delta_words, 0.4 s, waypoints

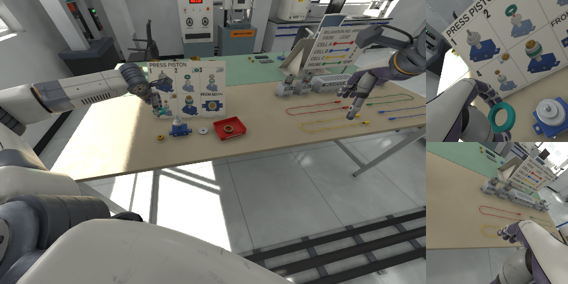R 384 234 353, 0 100 0, 37 0 93, 96, tips 15 -12 123, 21 106 124, 4 106 125, -13 107 122, -28 104 102. L -256 403 552, 0 100 0, 20 0 -98, 45, tips 15 -17 124, 24 -77 125, 6 -77 125, -10 -42 56, -22 -42 51. Head 22 49. Camera 1372, 0 75 66, 100 0 0

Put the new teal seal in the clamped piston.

R right 0 tipaway 0 L right 74 down 12 away 1 ccw 3 close 14t501488498i500506499m500506498r500500500l500500500
